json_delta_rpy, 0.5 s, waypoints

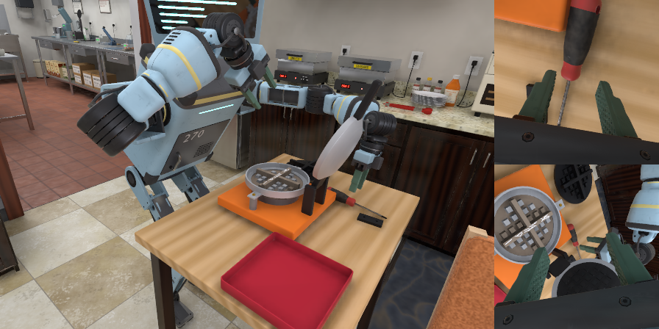R 423 -82 350, 12 66 -74, 13 73 67, 64. L 657 136 65, -7 -18 -98, 4 98 -18, 45. Base. Camera 877 -756 520, -54 73 -42, 79 61 5

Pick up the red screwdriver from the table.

{"right": {"position": {"x": -0.1, "y": 0.2, "z": 0.0}, "rotation": {"roll": -0.5, "pitch": 0.3, "yaw": -0.4}}, "left": {"position": {"x": -0.8, "y": -7.1, "z": -5.0}, "rotation": {"roll": 0.0, "pitch": -0.1, "yaw": 0.2}}, "base": {"forward": -0.8, "left": -0.1, "turn_left": 0.0}}
